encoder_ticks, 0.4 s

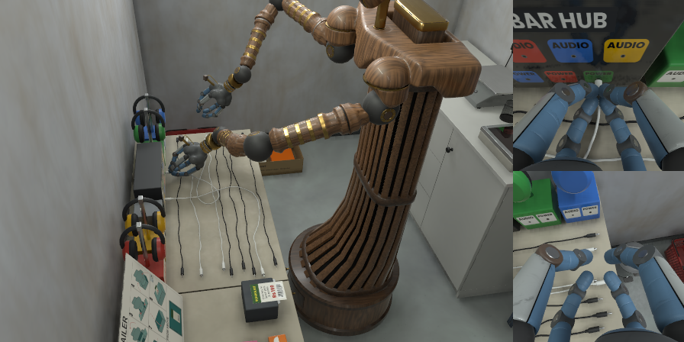R joints 68 104 -126 126 21 -49 -119, 690 -427 172, 70 -12 -70, -61 -61 -51, 31, tips 0 -25 179, 25 0 179, 0 26 179, -25 0 179. L joints 4 75 -114 77 19 -67 -119, 848 -125 53, 81 0 -59, 42 -71 57, 6, tips 0 13 179, 13 0 179, 0 -13 179, -13 1 179. Torso joints 417. Base. Camera 723 1539 1381, -12 -76 -63, -99 15 1
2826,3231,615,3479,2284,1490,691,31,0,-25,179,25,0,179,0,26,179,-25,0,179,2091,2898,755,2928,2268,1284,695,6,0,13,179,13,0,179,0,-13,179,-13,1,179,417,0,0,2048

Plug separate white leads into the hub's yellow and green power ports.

2825,3231,615,3478,2285,1491,691,31,0,-25,179,25,0,179,0,25,179,-25,0,179,2086,2898,758,2904,2269,1301,687,0,0,12,179,12,0,179,-17,13,160,13,-16,160,417,0,0,2048
